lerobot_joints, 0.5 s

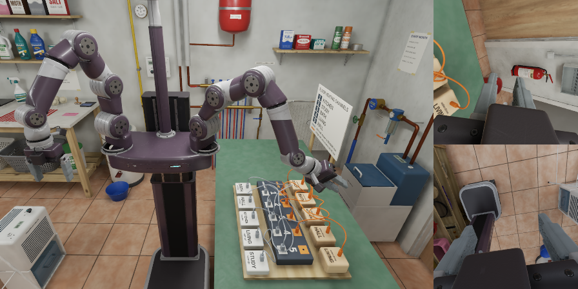R joints 31 -5 18 125 0 41 -31, 285 -324 318, 0 0 -100, 0 -100 0, 94. L joints 53 29 22 103 54 -38 46, 286 677 282, 1 84 -54, 33 51 80, 27. Torso joints 894. Base. Camera 965 224 823, -88 1 -48, 1 100 1
{"right_j1.pos": 31.2, "right_j2.pos": -4.7, "right_j3.pos": 17.9, "right_j4.pos": 125.3, "right_j5.pos": 0.0, "right_j6.pos": 41.3, "right_j7.pos": -31.2, "right_grip.pos": 100, "left_j1.pos": 53.3, "left_j2.pos": 29.0, "left_j3.pos": 21.7, "left_j4.pos": 102.7, "left_j5.pos": 53.6, "left_j6.pos": -38.2, "left_j7.pos": 45.7, "left_grip.pos": 28, "t1.pos": 893.7, "forward.pos": 0.0, "left.pos": 0.0, "turn_left.pos": 0.0}

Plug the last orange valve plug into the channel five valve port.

{"right_j1.pos": 31.1, "right_j2.pos": -4.7, "right_j3.pos": 18.0, "right_j4.pos": 125.3, "right_j5.pos": 0.0, "right_j6.pos": 41.3, "right_j7.pos": -31.1, "right_grip.pos": 100, "left_j1.pos": 53.6, "left_j2.pos": 33.1, "left_j3.pos": 22.6, "left_j4.pos": 97.3, "left_j5.pos": 71.9, "left_j6.pos": -50.8, "left_j7.pos": 60.8, "left_grip.pos": 28, "t1.pos": 893.7, "forward.pos": 0.0, "left.pos": 0.0, "turn_left.pos": 0.0}
